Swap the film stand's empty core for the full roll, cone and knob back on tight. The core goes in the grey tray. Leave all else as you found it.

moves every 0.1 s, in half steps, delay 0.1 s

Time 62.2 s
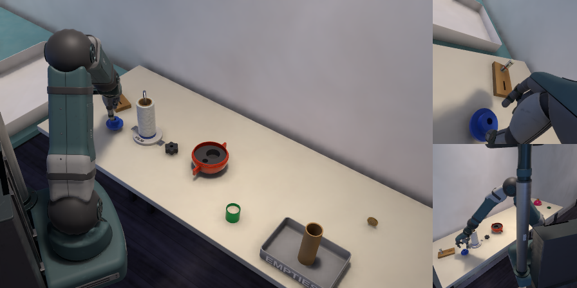C542 R424744559500600500499500600034t516513624i515581625m506544574e429631466

hold
hold
R500516500t500505500i500495500
R500532500500500500500
R502536501t500505500i500495500
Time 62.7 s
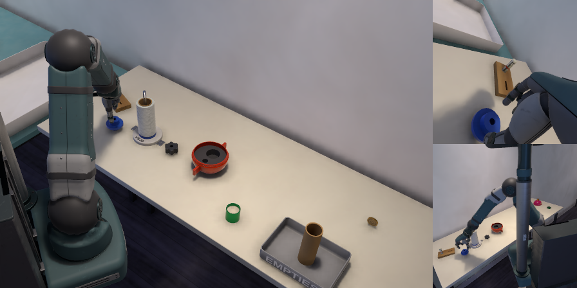C542 R424746559500600500499500600033t516514624i515580625m506544574e428632468

R500528500t500501500i500499500
R500516500t500507499i500493499m500500498
Rt500502500i500497500m500500499
Rt500508499i501491499m500500498
Rt500501500i500499500m500500501
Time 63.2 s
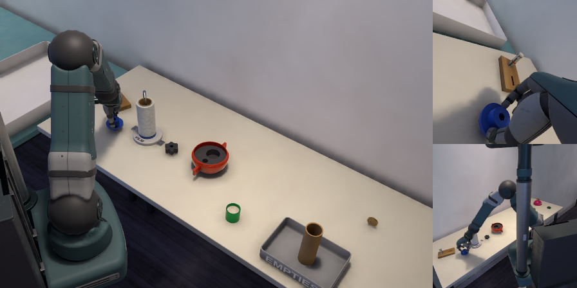C542 R424752560500600500499500600024t516520624i515573625m506544573e428634471

Rt500506499i500494499m500500499
Rt499502501i499498501m500500501
Rm500500501
Rt500502500i500498500m500500501
Rt501508498i501491497m500500498
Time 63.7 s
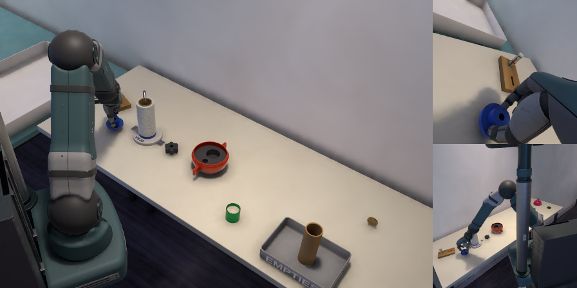C542 R424751560500600500499500600019t515523624i515570626m506543574e428634471

Rt501515496i502485495m500500497
Ri502487496m500500497
Rt502516496i502485496m500500497
Rm500500497
Rm500500497
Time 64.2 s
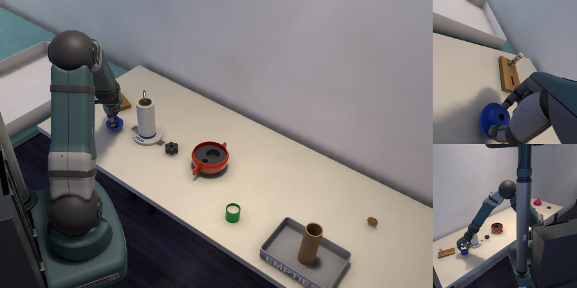C542 R424752560500600500499500600016t515524624i515567624m506544570e428634471

Rm500500497
hold
R500496500m500500497
R500480500
R500460500
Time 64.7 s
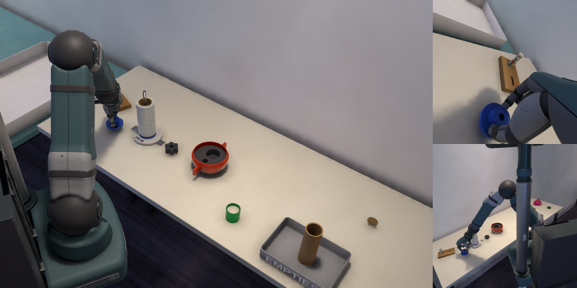C542 R424751560500600500499500600016t516525624i515568625m507544565e428633470

R501438498m500501498
R501418498
R500404500
R500398500
R501398498
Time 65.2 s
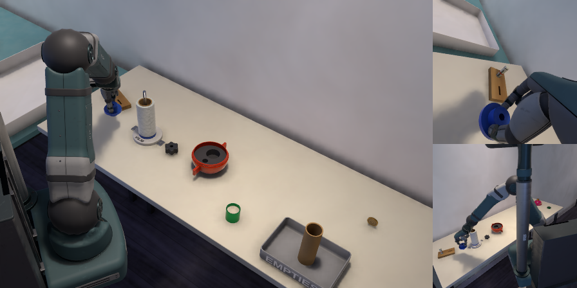C542 R424731560500600500499500600017t516525624i515568625m507545563e429626457

R508398497500502500500
R531408491500506500500
R557422481498512499500
R574434475498516499500
R581442473500518500500
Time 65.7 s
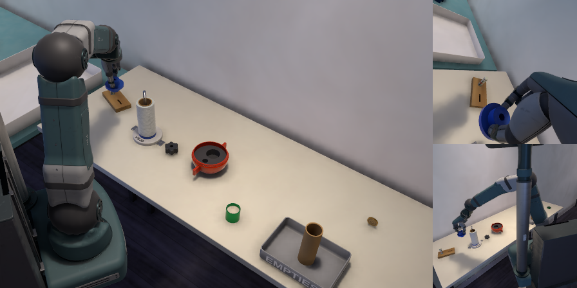C542 R432707557500600500505500600017t516525624i515568625m507545563e430621444

R584448472500518500500
R581458473500518500500
R564488479500514500500
R544518487498508499500
R524532494498504499500
